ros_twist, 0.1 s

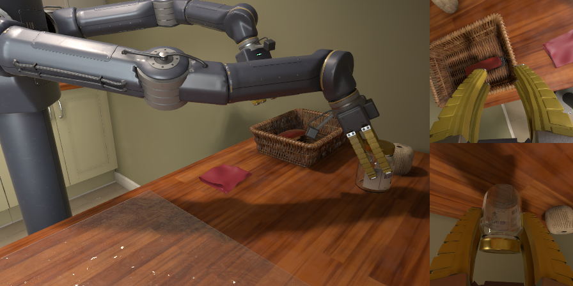R 908 -442 91, 46 -26 -85, 49 87 0, 65. L 748 -141 178, 28 -34 -90, -90 -41 -13, 46. Camera 458 -991 397, 14 92 -38, 99 -15 -1

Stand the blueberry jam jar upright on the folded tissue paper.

right_twist: {linear: {x: -0.061, y: 0.035, z: 0.209}, angular: {x: 0.00, y: 0.00, z: 0.00}}
right_gripper: {position: 0.055}
left_twist: {linear: {x: 0.000, y: 0.000, z: 0.000}, angular: {x: 0.00, y: 0.00, z: 0.00}}
left_gripper: {position: 0.045}
